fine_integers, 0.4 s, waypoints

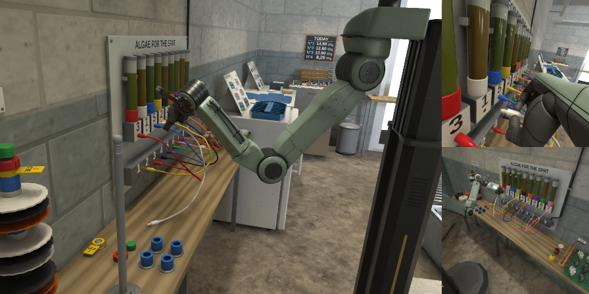R 702 28 1066, 51 -18 -84, 8 -96 25, 2, tips 23 39 128, 25 67 131, 8 54 76, -14 52 67. Camera 252 1183 1400, 20 -93 -31, -97 -23 5
70239,2838,106585,28072,2167,7558,177,2262,3936,12822,2460,6659,13081,789,5387,7571,-1359,5203,6743

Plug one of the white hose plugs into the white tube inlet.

72828,2222,103408,27850,11,6959,0,2378,5007,12336,2612,5668,12511,788,5357,7577,-1428,5209,6747
